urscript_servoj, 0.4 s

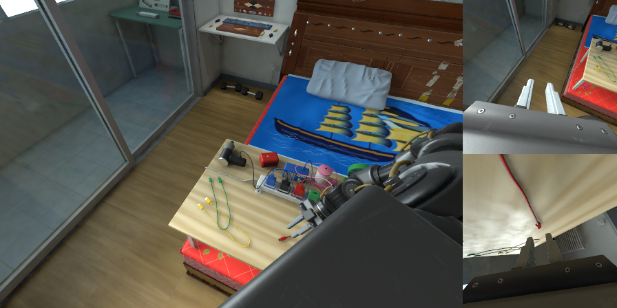R joints 16 72 -83 86 -8 28 21, 263 -420 815, 19 68 -71, -96 27 0, 24. L joints 97 70 -116 117 -20 -13 78, 573 327 1147, 65 -44 -62, -66 -72 -19, 25. Torso joints 907. Base. Head -35 48. Camera 115 -45 1601, 55 -38 -74, -57 -82 0
servoj([0.2733, 1.2496, -1.4432, 1.5070, -0.1435, 0.4889, 0.3693]) # right
rq_move(198) # right
servoj([1.6979, 1.2208, -2.0200, 2.0403, -0.3463, -0.2264, 1.3685]) # left
rq_move(196) # left
set_torso([0.907])
set_base([0.000, 0.000, 0.0000])
set_head([-0.6106, 0.8365])

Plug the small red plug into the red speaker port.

servoj([0.2625, 1.1901, -1.4405, 1.4629, -0.1331, 0.4728, 0.3684]) # right
set_base([0.000, 0.000, 0.0003])
